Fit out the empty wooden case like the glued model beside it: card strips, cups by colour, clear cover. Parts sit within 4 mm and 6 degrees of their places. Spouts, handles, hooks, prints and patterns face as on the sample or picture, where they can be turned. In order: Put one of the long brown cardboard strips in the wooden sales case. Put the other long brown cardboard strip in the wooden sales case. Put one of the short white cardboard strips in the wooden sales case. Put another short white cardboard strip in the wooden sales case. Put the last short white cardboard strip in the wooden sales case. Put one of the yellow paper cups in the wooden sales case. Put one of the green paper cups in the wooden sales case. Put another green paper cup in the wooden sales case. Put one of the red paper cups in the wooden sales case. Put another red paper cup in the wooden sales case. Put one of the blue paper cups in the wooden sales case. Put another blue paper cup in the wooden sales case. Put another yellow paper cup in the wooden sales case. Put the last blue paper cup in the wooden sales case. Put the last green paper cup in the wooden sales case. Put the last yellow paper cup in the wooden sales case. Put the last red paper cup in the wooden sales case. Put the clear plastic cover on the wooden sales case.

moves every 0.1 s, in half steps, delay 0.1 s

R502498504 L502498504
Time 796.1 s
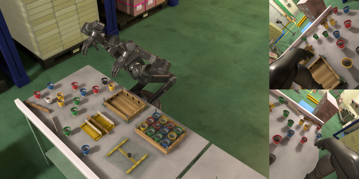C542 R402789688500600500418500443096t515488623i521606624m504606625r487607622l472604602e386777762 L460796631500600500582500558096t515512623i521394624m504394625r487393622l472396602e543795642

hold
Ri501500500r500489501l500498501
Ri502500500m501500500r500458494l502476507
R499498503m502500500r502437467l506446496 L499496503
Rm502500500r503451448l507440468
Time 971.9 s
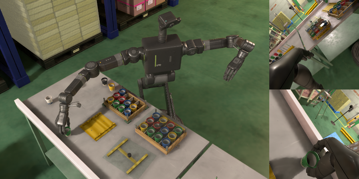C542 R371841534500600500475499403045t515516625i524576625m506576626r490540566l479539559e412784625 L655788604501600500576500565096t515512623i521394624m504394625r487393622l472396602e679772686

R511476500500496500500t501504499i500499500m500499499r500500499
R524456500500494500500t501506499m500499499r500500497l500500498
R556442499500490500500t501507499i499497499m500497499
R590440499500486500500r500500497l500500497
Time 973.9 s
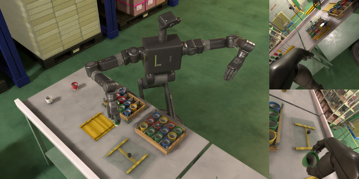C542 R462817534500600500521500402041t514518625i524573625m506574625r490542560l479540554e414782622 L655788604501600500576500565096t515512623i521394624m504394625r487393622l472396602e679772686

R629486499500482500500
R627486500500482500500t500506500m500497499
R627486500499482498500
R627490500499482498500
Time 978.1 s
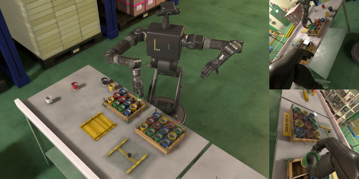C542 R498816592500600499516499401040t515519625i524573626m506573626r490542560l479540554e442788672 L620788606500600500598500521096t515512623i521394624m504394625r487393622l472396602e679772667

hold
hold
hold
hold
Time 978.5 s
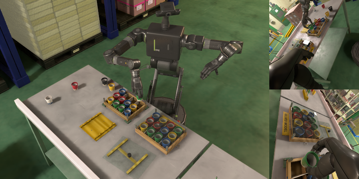C542 R497816591500600500516500401040t515519625i524573626m506573626r490542560l479540554e441788672 L619788605501600500598499521096t515512623i521394624m504394625r487393622l472396602e679772667

hold
hold
hold
R493520510499502498500
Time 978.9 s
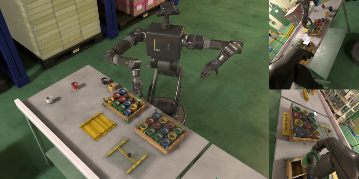C542 R497816591500600500516500401040t515519625i524573626m506573626r490542560l479540554e442788672 L620788606500600500598500521096t515512623i521394624m504394625r487393622l472396602e679772667

R488544518499504498500
R487562521
R491560515
R496558506
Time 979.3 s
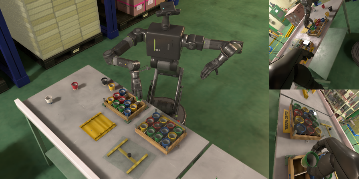C542 R496821593500600500515500401040t515519625i524573626m506573626r490542560l479540554e440792675 L620788605500600500598500521096t515512623i521394624m504394625r487393622l472396602e679772667

R499558503
R501554502
R499546503t501504499
R499534503t500501500i500499500m500499500
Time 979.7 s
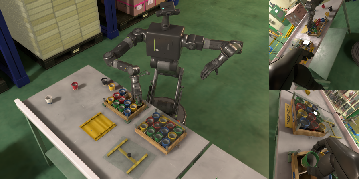C542 R495834594500600500515500401040t515519625i524573626m506573626r490542560l479540554e439798677 L620788605500600500598500521096t515512623i521394624m504394625r487393622l472396602e679772667

R497524503t500499500i500501500m500501500
Rt500499500i500502500m500502500
R498502501t500499500i500502500m500502500
Rt500498500i500503500m500503500
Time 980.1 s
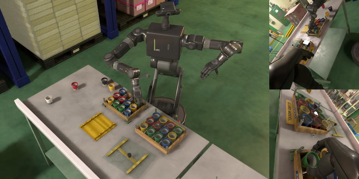C542 R495839594500600500514500401042t515517624i524574626m506574626r490542560l479540554e440801678 L620788606500600500598500521096t515512623i521394624m504394625r487393622l472396602e679772667

Rt500495500i500506500m500506500r500500501l500500501
Rt500493500i500508500m500508500r500500502l500499502
R499494503t500495500l501498503
R499476503t500498500r500500502
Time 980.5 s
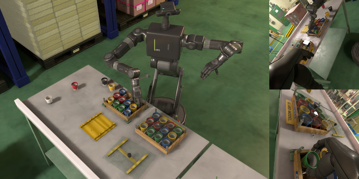C542 R495839594500600500514500401054t515512625i524580626m506581626r490541561l478540555e440801678 L620788605500600500598500521096t515512623i521394624m504394625r487393622l472396602e679772667

R493456510500502500500r500500502l500500502e491474500
R466448533500504500500r500500502
R434454562500506500500r500500502l500500501
R410470584500506500500m500499500l500500501
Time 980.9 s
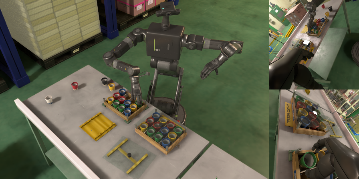C542 R494833596500600500514499401059t515510624i524583626m506584626r490541564l479539558e438797678 L620788605500600500598500521096t515512623i521394624m504394625r487393622l472396602e679772667

R404480593500506500500r500499501
R404488593502506499500r500499501
R406492593502506499500
R405494591502506499500e450474619
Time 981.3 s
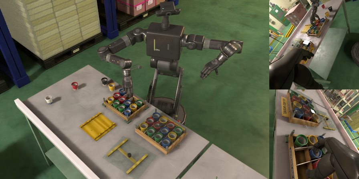C542 R477829612500600499509499400058t514510624i524583626m506583626r490541565l478539559e425795696 L620788606500600500598500521096t515512623i521394624m504394625r487393622l472396602e679772667

R405496591500506500500r500500501e459468624
R403498592501506502500e465460632
R405500591500506500500
R407506590502506499500
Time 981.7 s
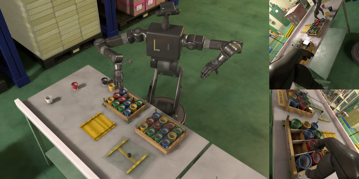C542 R460828628500600499505499400058t514510624i524583626m506583626r490540566l478539559e417790720 L620788606500600500598500521096t515512623i521394624m504394625r487393622l472396602e679772667

R409510586502506499500
R425518568
R447522548500504500500
R474518525
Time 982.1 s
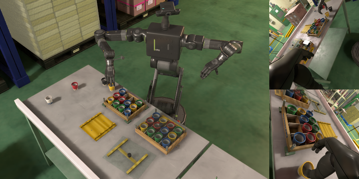C542 R443830644500600499502499400058t514510624i524583626m506583626r490540566l478539559e416782743 L620788606500600500598500521096t515512623i521394624m504394625r487393622l472396602e679772667

hold
hold
hold
hold
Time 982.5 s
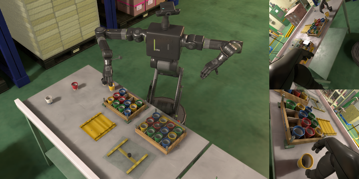C542 R440832648500600499501499400058t514510624i524583626m506583626r490540566l478539559e416781747 L620788606500600500598500521096t515512623i521394624m504394625r487393622l472396602e679772667

hold
R499500498
R498500496
hold
R499500498
hold
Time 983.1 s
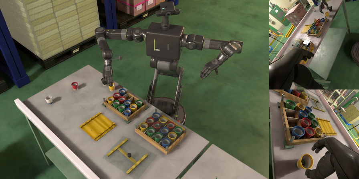C542 R440832647500600499501499400058t514510624i524583626m506583626r490540566l478539559e416781747 L620788606500600500598500521096t515512623i521394624m504394625r487393622l472396602e679772667

hold
R502516499501498502500
R502530499
R502540499
R500536500t501503500i500498500m500497500
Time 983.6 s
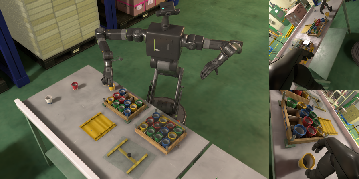C542 R440836647499600500502500400058t514510624i524583626m506583626r490540566l478539559e416781746 L620788606500600500598500521096t515512623i521394624m504394625r487393622l472396602e679772667

R500530500t501505500i500495500m500494500
R500520500
R499510498t500504500i500495500m500494500
Rt500504500i500495500m500494500
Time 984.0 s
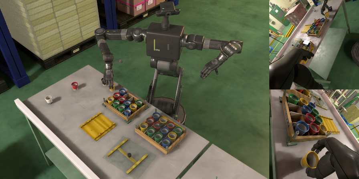C542 R440841647499600500502500400049t515515625i524579626m506577626r490540566l478539559e416782746 L620788606500600500598500521096t515512623i521394624m504394625r487393622l472396602e679772667

Rt500504500i500494500m500494500
R500496500t500499500i500494500m500499499
R500480500i500497500
R505458496502498499500t500506499m500496499r500500499
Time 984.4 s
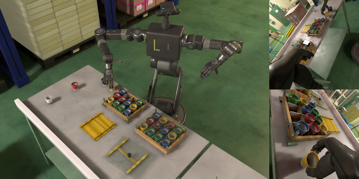C542 R440841647499600500502500400045t515514625i524573626m506574626r490540566l478539559e416783745 L620788606500600500598500521096t515512623i521394624m504394625r487393622l472396602e679772667

R518432481500496500500t500509499i499499499r500500497l501501498
R535420467500494500500
R553422448500492500500i499498499m500496499r500500497l501500497
R565436436502492499500t500506500i500497500r500500497l500500498
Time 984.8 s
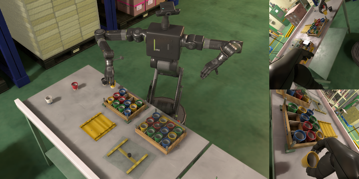C542 R444829643499600500504500400042t515516624i524573625m506573626r490540564l479540557e416783742 L620788606500600500598500521096t515512623i521394624m504394625r487393622l472396602e679772667

R575450427502492499500l500500498e502520387
R578460424500494500500
R579472423500494500500r499501498l500501499
R582486424500494500500
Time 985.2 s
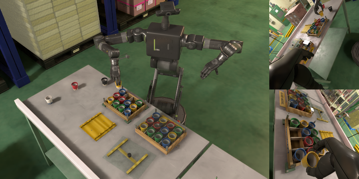C542 R458820630500600501509501400041t515517625i524572626m507572625r490540561l479540555e416787723 L620788606501600500598500521096t515512623i521394624m504394625r487393622l472396602e679772667

R577508428500494500500
R568528437498494501500
R545544458498494501500
R523546479
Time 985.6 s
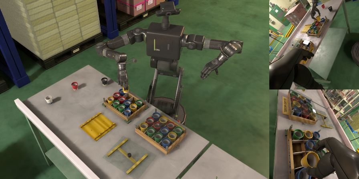C542 R472822617499600501513501401041t515517625i524572626m507572625r490541560l478540554e421791703 L620788606500600500598500521096t515512623i521394624m504394625r487393622l472396602e679772667

R504530494499498498500
hold
hold
R499498503
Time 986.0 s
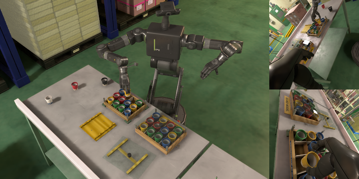C542 R474827615500600501514501401040t515517625i524572626m507572625r490541560l478540554e423794700 L620788606500600500598500521096t515512623i521394624m504394625r487393622l472396602e679772667

hold
hold
hold
R497498503
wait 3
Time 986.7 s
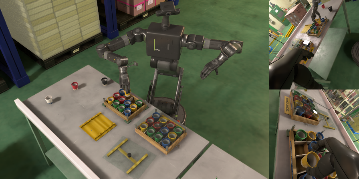C542 R474827615500600500514500401040t515517625i524572626m507572625r490541560l478540554e423794701 L620788606500600500598500521096t515512623i521394624m504394625r487393622l472396602e679772667

R498520501498500501500
R500542500499500503500
R501556502e501518506
R501552502t501504499i500499499e501514506
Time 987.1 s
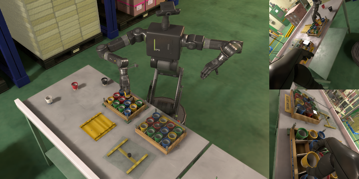C542 R474832615499600500514500401040t515517625i524572626m507572625r490541560l478540554e423795701 L620788606500600500598500521096t515512623i521394624m504394625r487393622l472396602e679772667

R499540503t500501500i500499500m500499500
R498526501t500499500i500501500m500501500
R498514501t500499500i500501500m500502500
Rt500498500i500502500m500502500
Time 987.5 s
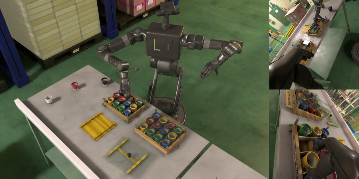C542 R474839615499600500514500401042t515516625i524573625m507573626r490541560l478540554e423798702 L620788606500600500598500521096t515512623i521394624m504394625r487393622l472396602e679772667

Rt500498500i500503500m500503500
Rt500495500i500507500m500507500r500500501l500500501
Rt500495500i500509500m500508500r500499503l500500502
R498494501t500497500r500499504
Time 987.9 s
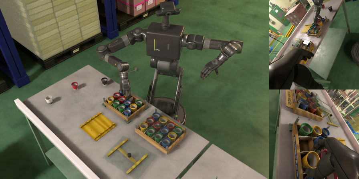C542 R474840615499600500514500401052t515512625i524579625m507579626r490541560l478540555e423798702 L620788606500600500598500521096t515512623i521394624m504394625r487393622l472396602e679772667

R498478501i500503500r500500504l500500502
R491460504r500500502
R463450514500502500500r500500502l500500502
R428452525
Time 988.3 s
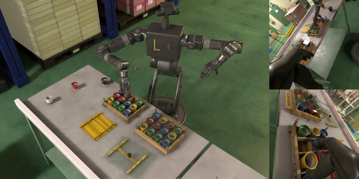C542 R473835615499600500514500401058t515510625i524583625m507583625r490540565l478540557e423797702 L620788606500600500598500521096t515512623i521394624m504394625r487393622l472396602e679772667

R399464534499504498500
R388476539499504498500l501499501
R383488541
R385494541500504500500
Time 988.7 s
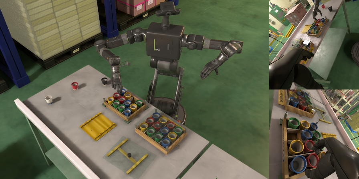C542 R455829622499600500512500401058t515510625i524583625m507583625r490540566l478540559e418792714 L620788606500600500598500521096t515512623i521394624m504394625r487393622l472396602e679772667

R384498539
R385498541500504500500
R382500540500504500500
R383502541500504500500
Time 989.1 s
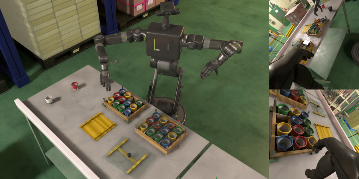C542 R434829629499600500510500400058t515510625i524583625m507583625r490540566l479539559e416788728 L620788606500600500598500521096t515512623i521394624m504394625r487393622l472396602e679772667

R384504539500504500500
R384502539500504500500
R384504539500504500500
R385504541500504500500
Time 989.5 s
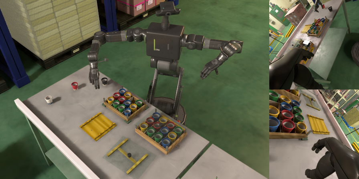C542 R412829637500600500507500400058t515510625i524583625m507583625r490540566l479539559e415785737 L620788606500600500598500521096t515512623i521394624m504394625r487393622l472396602e679772667

R385504541500504500500
R386504540501504502500
R384504539501504502500e499498494
R384506539501504502500e498498486
